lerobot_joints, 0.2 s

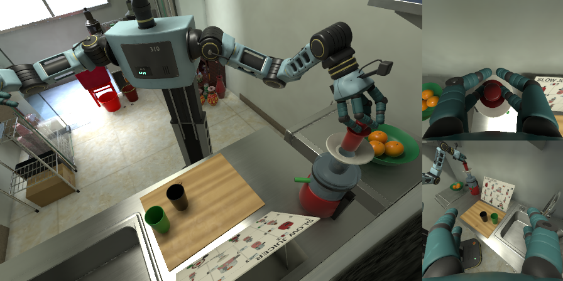R joints 74 57 -35 73 -54 94 -136, 526 -272 556, 17 88 -45, 97 -23 -10, 112, tips 19 -66 131, 19 66 131, -19 66 131, -19 -66 131. L joints -4 59 50 104 41 -91 107, 417 665 442, 56 47 -68, 64 -77 0, 6, tips 19 13 129, 19 -9 128, -19 -18 131, -19 18 131. Torso joints 934. Base. Camera 828 372 825, -66 -18 -73, -13 98 -12
{"right_j1.pos": 73.7, "right_j2.pos": 57.4, "right_j3.pos": -35.1, "right_j4.pos": 73.4, "right_j5.pos": -53.8, "right_j6.pos": 94.3, "right_j7.pos": -136.0, "right_grip.pos": 100, "right_thumb_x.pos": 18.6, "right_thumb_y.pos": -65.9, "right_thumb_z.pos": 131.2, "right_index_x.pos": 18.6, "right_index_y.pos": 65.7, "right_index_z.pos": 131.2, "right_middle_x.pos": -18.6, "right_middle_y.pos": 65.7, "right_middle_z.pos": 131.2, "right_ring_x.pos": -18.6, "right_ring_y.pos": -65.7, "right_ring_z.pos": 131.2, "left_j1.pos": -4.0, "left_j2.pos": 58.6, "left_j3.pos": 49.5, "left_j4.pos": 104.1, "left_j5.pos": 41.1, "left_j6.pos": -91.0, "left_j7.pos": 107.2, "left_grip.pos": 5, "left_thumb_x.pos": 18.7, "left_thumb_y.pos": 13.0, "left_thumb_z.pos": 128.7, "left_index_x.pos": 18.6, "left_index_y.pos": -8.9, "left_index_z.pos": 127.7, "left_middle_x.pos": -18.6, "left_middle_y.pos": -18.2, "left_middle_z.pos": 130.7, "left_ring_x.pos": -18.6, "left_ring_y.pos": 17.8, "left_ring_z.pos": 130.7, "t1.pos": 934.1, "forward.pos": 0.0, "left.pos": 0.0, "turn_left.pos": 0.0}

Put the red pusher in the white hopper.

{"right_j1.pos": 73.7, "right_j2.pos": 57.4, "right_j3.pos": -35.1, "right_j4.pos": 73.4, "right_j5.pos": -53.8, "right_j6.pos": 94.3, "right_j7.pos": -136.0, "right_grip.pos": 100, "right_thumb_x.pos": 18.6, "right_thumb_y.pos": -65.8, "right_thumb_z.pos": 131.2, "right_index_x.pos": 18.6, "right_index_y.pos": 65.7, "right_index_z.pos": 131.2, "right_middle_x.pos": -18.6, "right_middle_y.pos": 65.7, "right_middle_z.pos": 131.2, "right_ring_x.pos": -18.6, "right_ring_y.pos": -65.7, "right_ring_z.pos": 131.2, "left_j1.pos": -4.2, "left_j2.pos": 57.6, "left_j3.pos": 49.3, "left_j4.pos": 103.9, "left_j5.pos": 40.9, "left_j6.pos": -90.2, "left_j7.pos": 107.2, "left_grip.pos": 5, "left_thumb_x.pos": 18.7, "left_thumb_y.pos": 12.8, "left_thumb_z.pos": 128.6, "left_index_x.pos": 18.6, "left_index_y.pos": -8.4, "left_index_z.pos": 127.5, "left_middle_x.pos": -18.6, "left_middle_y.pos": -9.1, "left_middle_z.pos": 127.8, "left_ring_x.pos": -18.6, "left_ring_y.pos": 9.0, "left_ring_z.pos": 127.8, "t1.pos": 934.1, "forward.pos": 0.0, "left.pos": -0.1, "turn_left.pos": 0.0}
